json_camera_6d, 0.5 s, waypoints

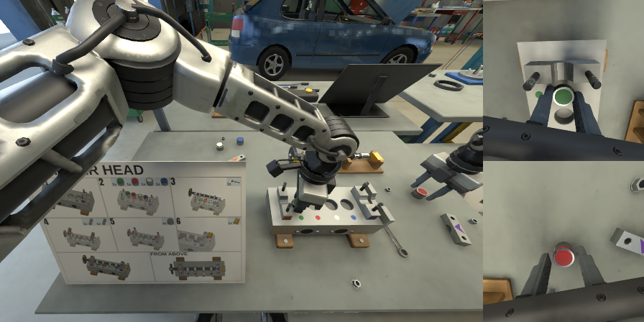R 593 96 524, 0 68 73, 26 70 -66, 39. L 149 107 420, 0 68 73, 25 -71 66, 30. Base. Head 0 47. Camera 479, 0 -68 -73
{"right": {"position": [0.593, 0.096, 0.524], "rotation": [0.965, -0.193, 0.177, 0.262, 0.704, -0.660], "gripper": 0.039}, "left": {"position": [0.149, 0.107, 0.420], "rotation": [-0.968, -0.184, 0.171, 0.251, -0.706, 0.662], "gripper": 0.030}, "base": [0.000, 0.000, 0.000], "head": [0.000, 0.820]}

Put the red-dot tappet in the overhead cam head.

{"right": {"position": [0.593, 0.088, 0.514], "rotation": [0.965, -0.193, 0.177, 0.262, 0.704, -0.660], "gripper": 0.000}, "left": {"position": [0.149, 0.107, 0.420], "rotation": [-0.968, -0.185, 0.171, 0.252, -0.706, 0.662], "gripper": 0.020}, "base": [0.000, 0.000, 0.000], "head": [0.000, 0.819]}
